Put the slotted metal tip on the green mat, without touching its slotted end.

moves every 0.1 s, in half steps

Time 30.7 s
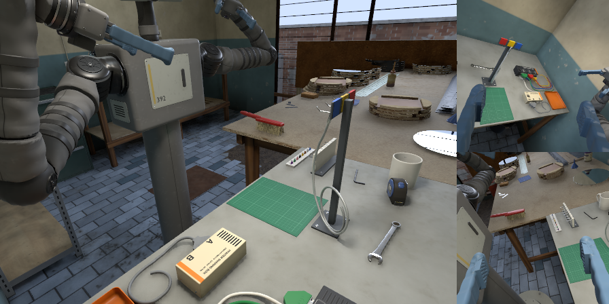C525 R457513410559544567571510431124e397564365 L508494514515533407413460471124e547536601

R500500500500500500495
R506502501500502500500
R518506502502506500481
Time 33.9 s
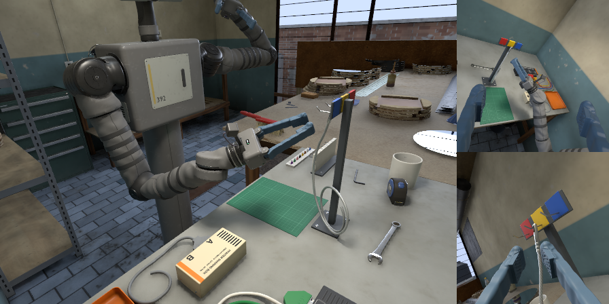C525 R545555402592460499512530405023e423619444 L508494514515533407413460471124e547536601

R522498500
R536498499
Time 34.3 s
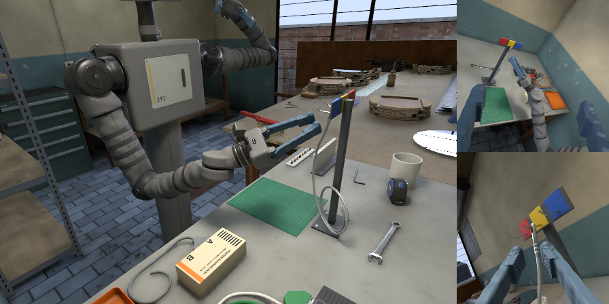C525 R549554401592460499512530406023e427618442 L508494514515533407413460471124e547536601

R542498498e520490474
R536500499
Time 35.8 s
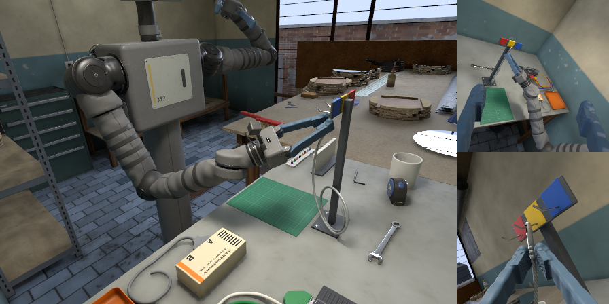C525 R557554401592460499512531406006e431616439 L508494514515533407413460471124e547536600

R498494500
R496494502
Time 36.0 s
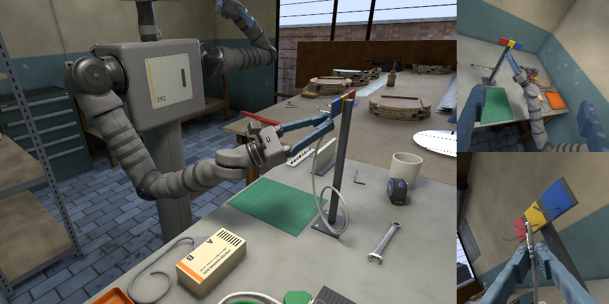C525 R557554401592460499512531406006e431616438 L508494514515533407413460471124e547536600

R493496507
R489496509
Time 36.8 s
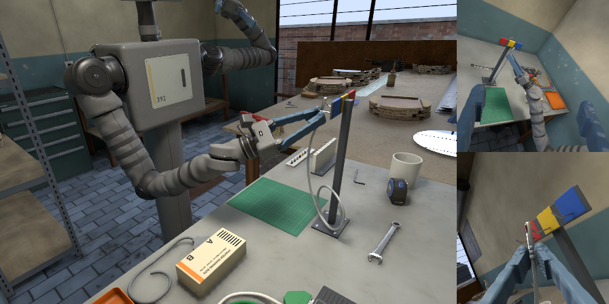C525 R552551405592460499512531406006e429617441 L508494514515533407413460471124e547536600

R476476522e484506499
R474472524e484506503
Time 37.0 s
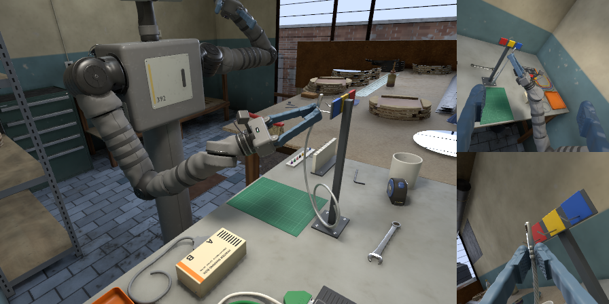C525 R551549406592460499512531406006e428617442 L508494514515533407413460471124e547536600

R476472524e491504511
R483480517e495502512
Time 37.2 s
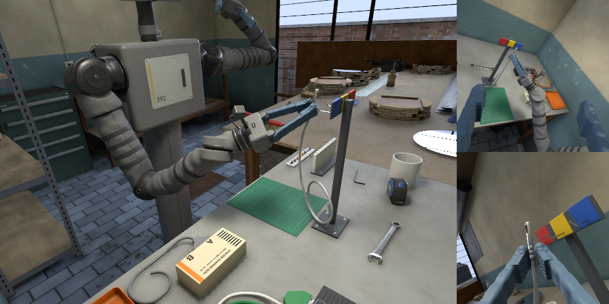C525 R549547408592460499512531406006e427618442 L508494514515533407413460471124e547536601

R491490509e497502508
Re498500502
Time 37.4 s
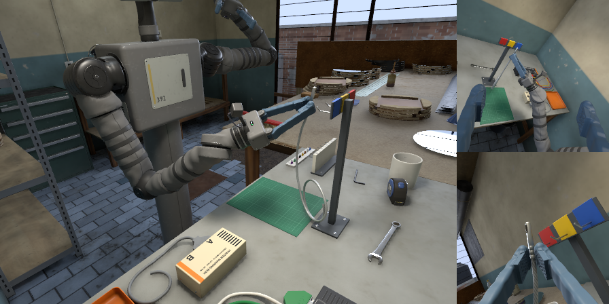C525 R548546409592460499512531406006e427618443 L508494514515533407413460471124e547536600

hold
hold
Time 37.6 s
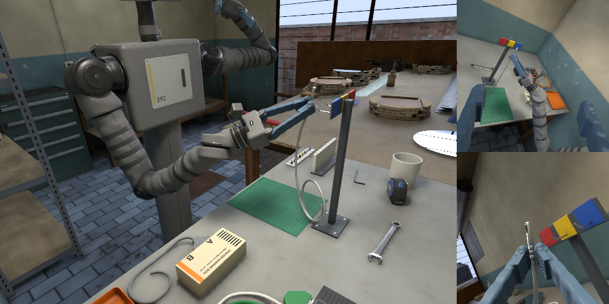C525 R548546409592460499512531406006e427618443 L508494514515533407413460471124e547536600

hold
hold
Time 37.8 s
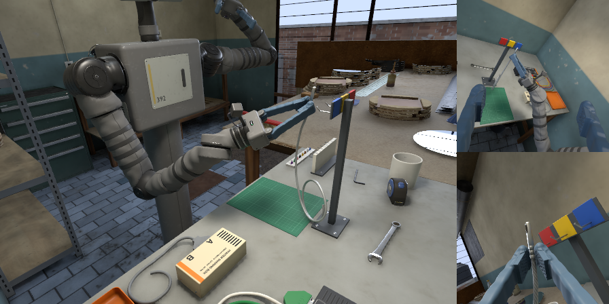C525 R548546409592460499512531406006e427618443 L508494514515533407413460471124e547536600

hold
R498502500498498504500
R494504501495496508500
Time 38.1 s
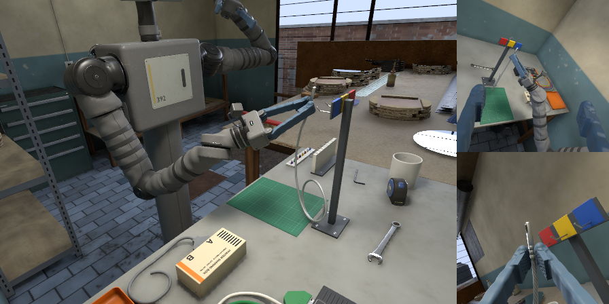C525 R548546409592460499512531406006e426618443 L508494514515533407413460471124e547536601

R490506499489492515500
R484508499486488521500
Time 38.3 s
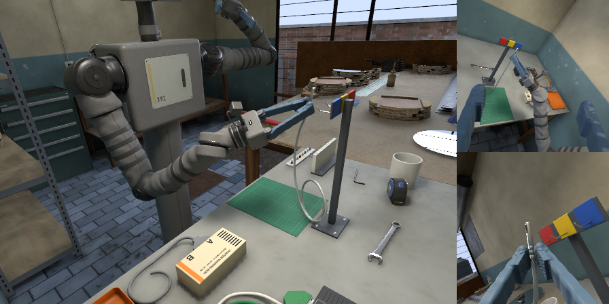C525 R547546410593463502513529405006e426618441 L508494514515533407413460471124e547536600

R480512498482484528500
R476516498479482534500
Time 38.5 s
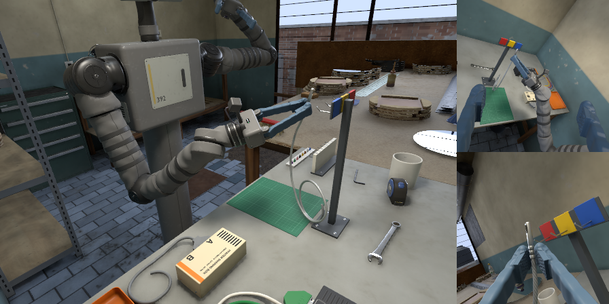C525 R545547410595470507515526404006e425617435 L508494514515533407413460471124e547536600

R474518496475480538500
R472518496473480538500
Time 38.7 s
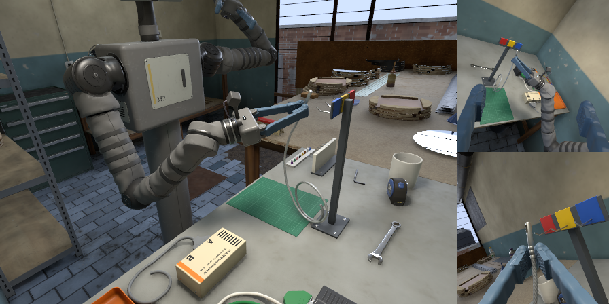C525 R544548409597478512517522404006e422616426 L508494514515533407413460471124e547536600

R472518496473480538500
R470518497475478538500
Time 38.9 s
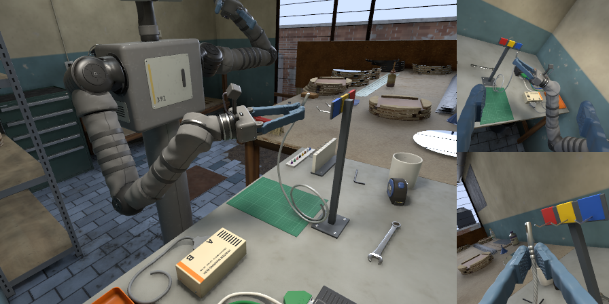C525 R541550409598493520521515404006e420613415 L508494514515533407413460472124e547536600

R470516497475478540500
R470518497475478540500
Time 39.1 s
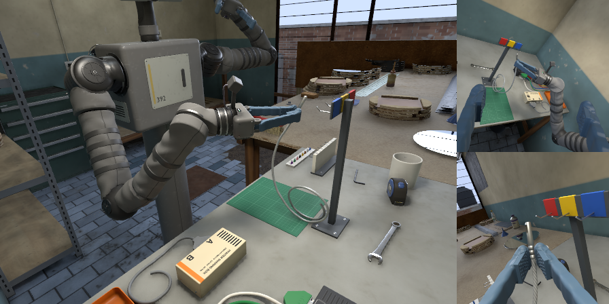C525 R539551409596505526526511404006e419608405 L508494514515533407413460472124e547536600

R470518497475478540500
R470520497473478538500
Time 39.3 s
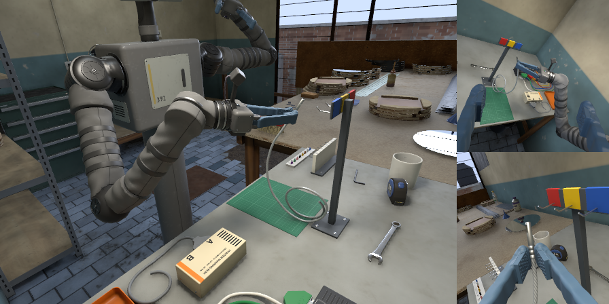C525 R536553409593518531531508405006e418601395 L508494514515533407413460472124e547536600

R470522497473478538500
R470526497475480540500e503414419
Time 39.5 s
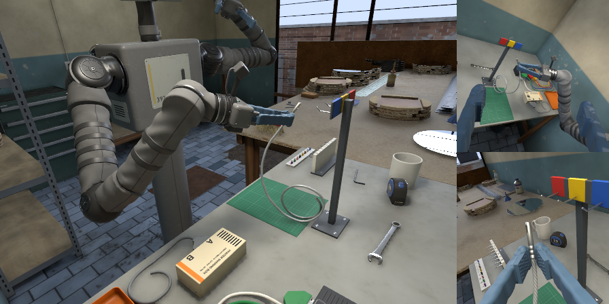C525 R534555409589530535536504407006e417594387 L508494514515533407413460471124e547536600

R470530499475480540500
R470534501475480540500
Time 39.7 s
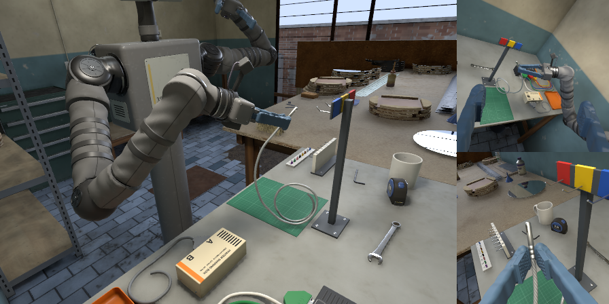C525 R531557409582542537541502409006e418587381 L508494514515533407413460471124e547536601

R472538502473478538500
R472546504473480538500
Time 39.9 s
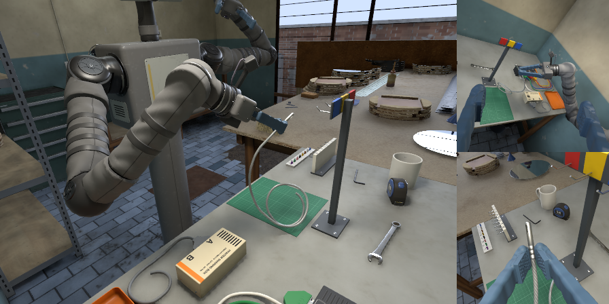C525 R529560409575554539546500411006e418580376 L508494514515533407413460471124e547536601

R477554508473480538500
R479566514475480540500
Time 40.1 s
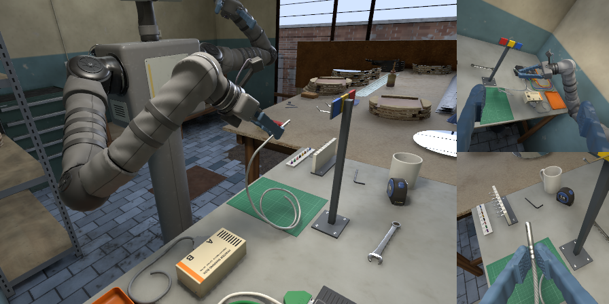C525 R527564410566565538551498414006e419574373 L508494514515533407413460471124e547536601

R484584521475480540500
R490604529475482538500e538470497
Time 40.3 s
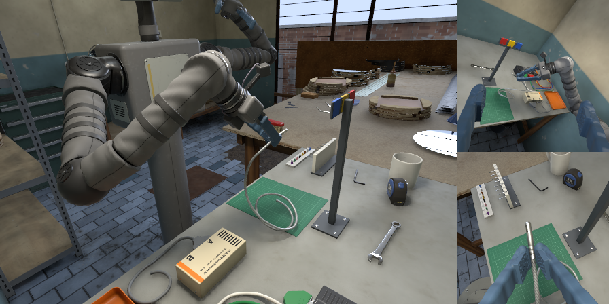C525 R526571411556574537556498417006e422569371 L508494514515533407413460471124e547535601

R497620536477484532500e539494511
R506626542480488528500e538512519
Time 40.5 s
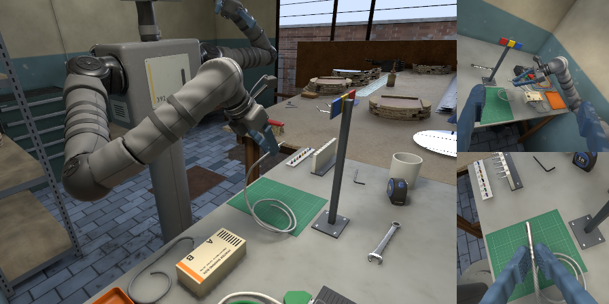C525 R525578413549580535560499420006e425568371 L508494514516533407413460471124e546535601

R510626541482490522500e536520523
R509620539486492519500e534524527
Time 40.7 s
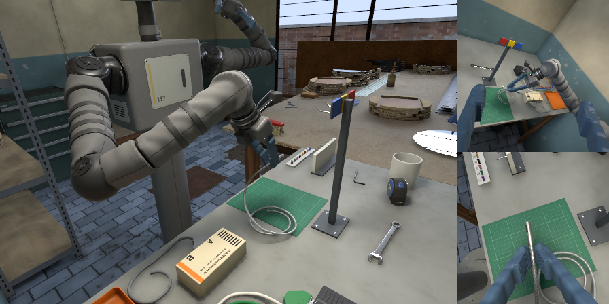C525 R526591418539586531563499422006e428569373 L508494514516533407413460471124e546535601

R509610537487492515500
R509600533489494513500
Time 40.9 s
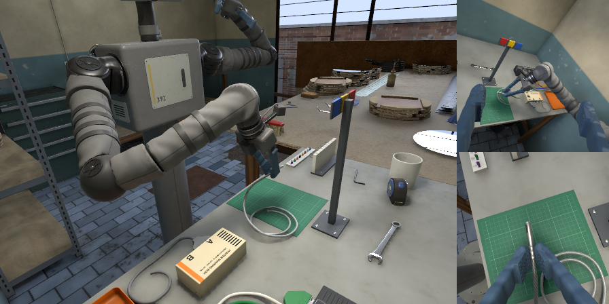C525 R527598420535589529564499424006e431572375 L508494514516533407413460471124e547535601

R508588527489494511500
R508578523491496511500
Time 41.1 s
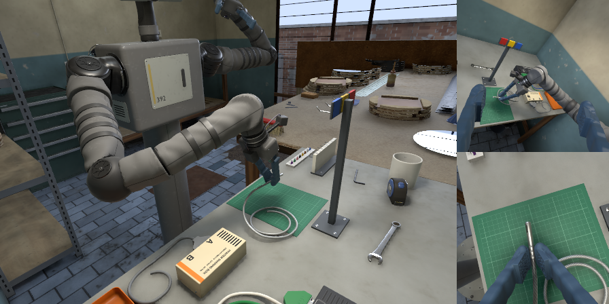C525 R527607423531591527566499425006e433573377 L508494514515533407413460471124e547535601

R506568520493496509500
R503560516
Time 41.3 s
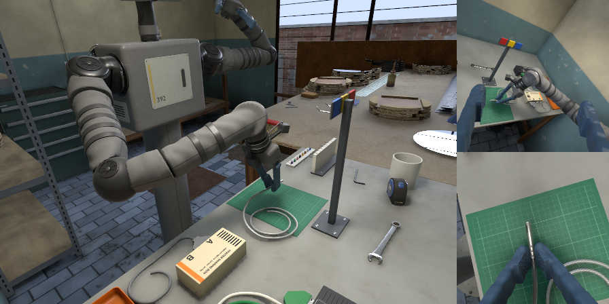C525 R528614425528593525567500426006e435575379 L508494514515533407413460471124e547536601

R503550512496498504500
R503540508
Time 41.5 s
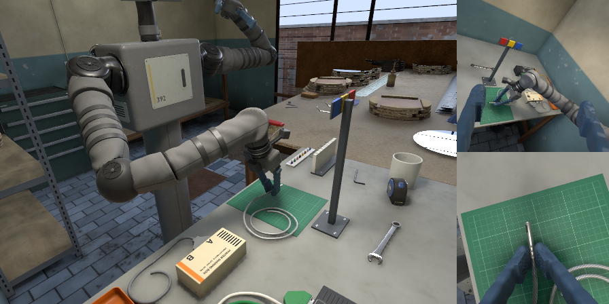C525 R528619426526593524568500426006e435576380 L508494514515533407413460471124e547536601

R503526506498498502500
hold
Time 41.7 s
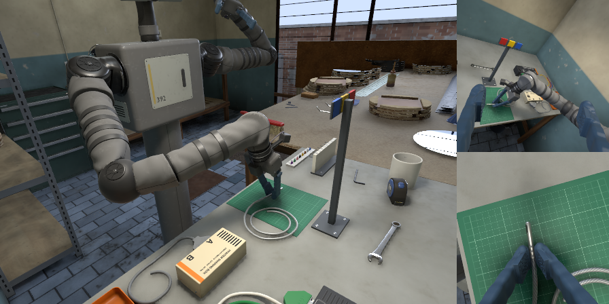C525 R529622427525594523568500427006e436577381 L508494514515533407413460471124e547536601

hold
hold
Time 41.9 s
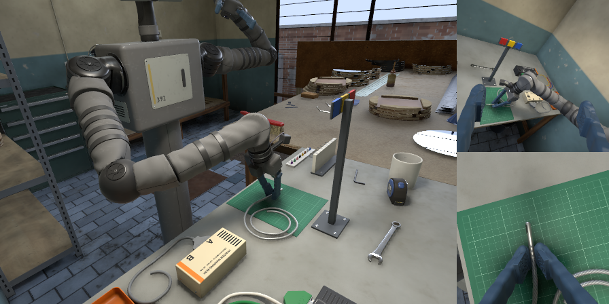C525 R529622427525594523568500427006e436577381 L508494514515533407413460471124e547536601

hold
R500500500500500500524
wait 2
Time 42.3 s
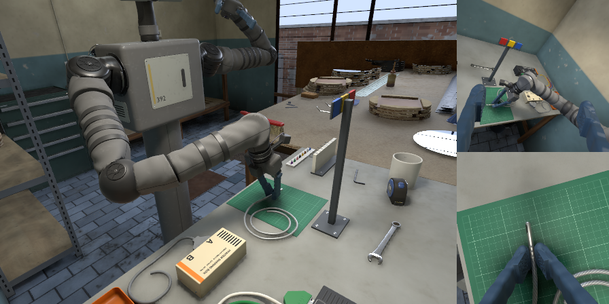C525 R529622427525594523568500427007e436577381 L508494514515533407413460471124e547536601

hold
hold
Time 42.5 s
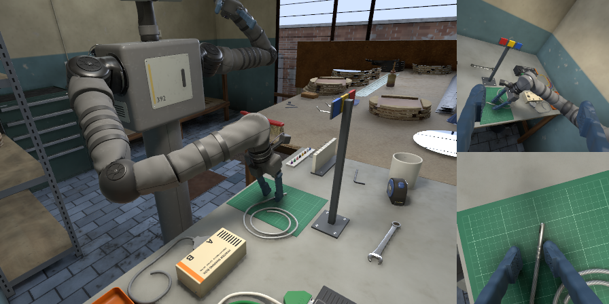C525 R529622427525594523568500427031e436577381 L508494514515533407413460471124e547536600

hold
R500496500
R498486498e500500500
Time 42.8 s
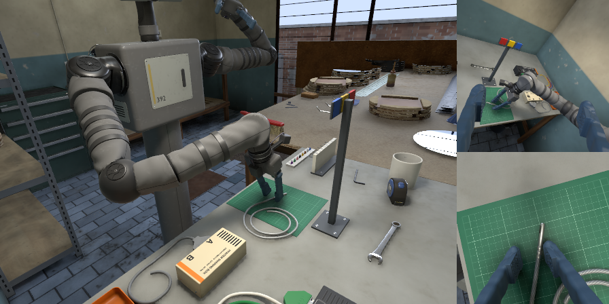C525 R529622427525594523568500427031e436577381 L508494514515533407413460471124e547536600

R496470494
R491452493
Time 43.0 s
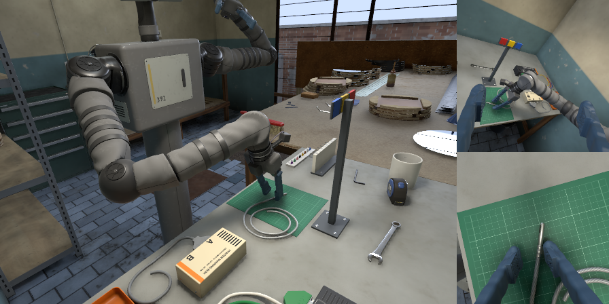C525 R528620427525594523568500427031e436577381 L508494514515533407413460471124e547536600

R487434485502500500500
R478416480504500498500
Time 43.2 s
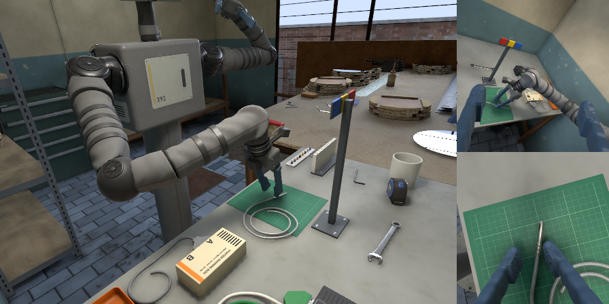C525 R528615426525594523568500427031e436574379 L508494514515533407413460471124e547536600

R472406474506500496500
R465400469507500493500
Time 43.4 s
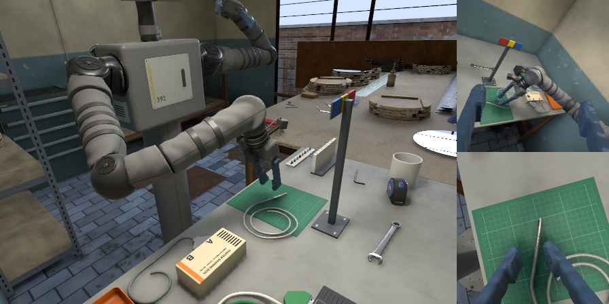C525 R525608424527593525568500427031e434571376 L508494514515533407413460472124e547536600

R463406467507500491500e461472467
R465418469507500491500
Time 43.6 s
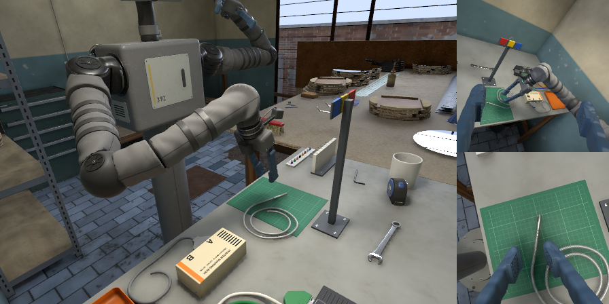C525 R523601422528592526568500427031e431568373 L508494514515533407413460472124e547536600

R472436474507500493500
R480452482
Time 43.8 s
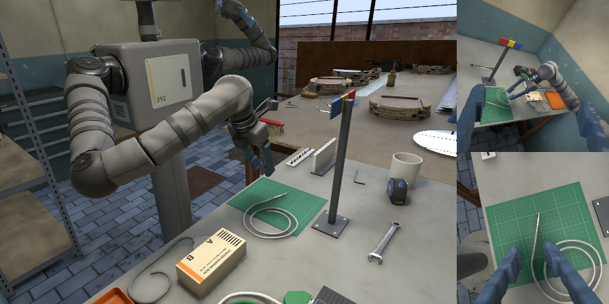C525 R520594418531591528568499427031e427567371 L508494514515533407413460472124e547536600

R487468489504500498500
R494484495
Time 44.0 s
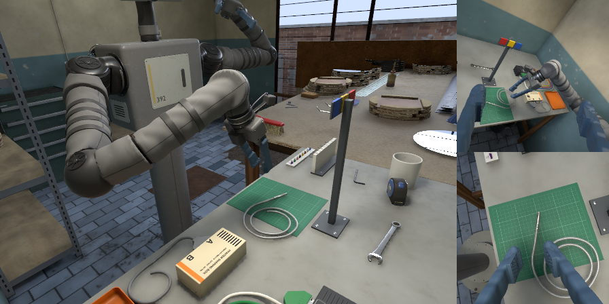C525 R518590417532590529568500427031e426565370 L508494514515533407413460472124e547536600

hold
hold
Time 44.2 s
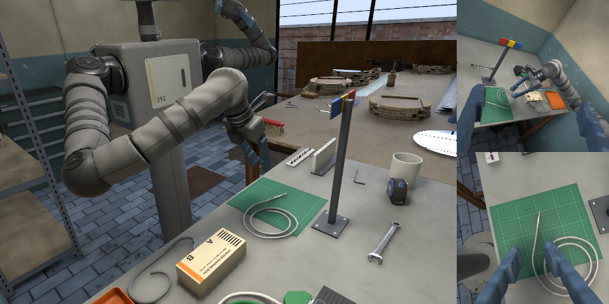C525 R518590417532590530568500427031e426565370 L508494514515533407413460471124e547536600

hold
hold
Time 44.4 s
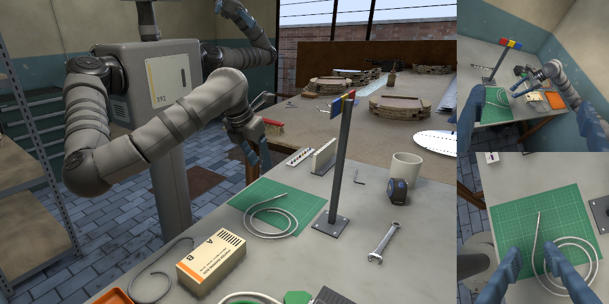C525 R518590417532590530568500427031e426565370 L508494514515533407413460471124e547536601

hold
hold
hold
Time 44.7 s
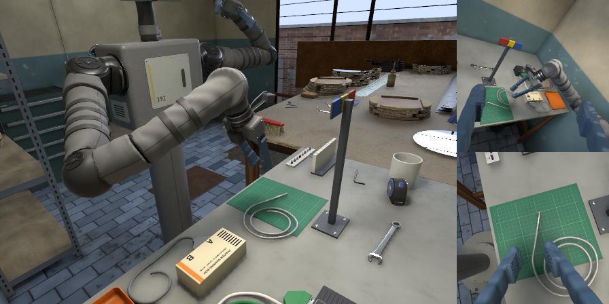C525 R518590417532590530568500427031e426565370 L508494514515533407413460471124e547536601

hold
hold
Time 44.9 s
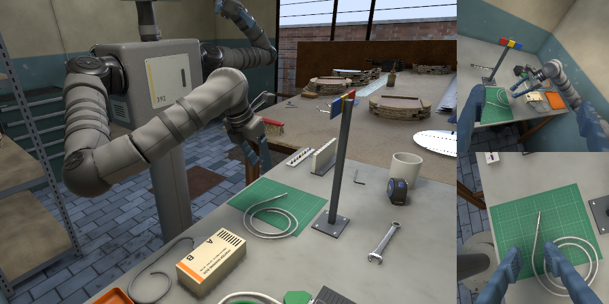C525 R518590417532590530568500427031e426565370 L508494514515533407413460471124e547536601

hold
hold
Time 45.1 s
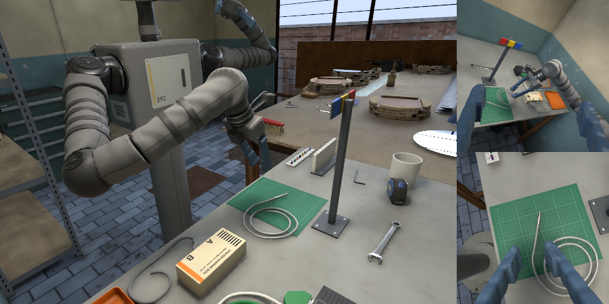C525 R518590417532590530568500427031e426565370 L508494514515533407413460471124e547536601

hold
hold
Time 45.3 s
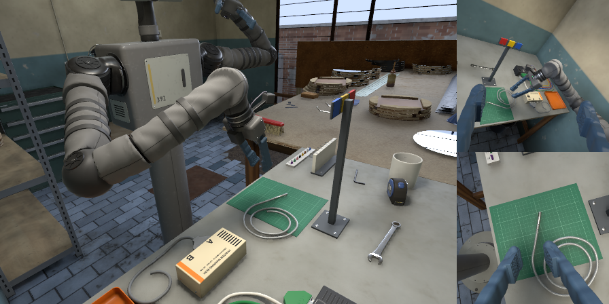C525 R518590417532590530568500427031e426565370 L508494514515533407413460471124e547536601

hold
hold
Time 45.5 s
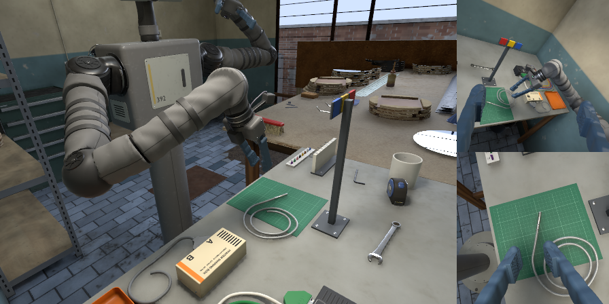C525 R518590417532590530568500427031e426565370 L508494514515533407413460471124e547536601

done
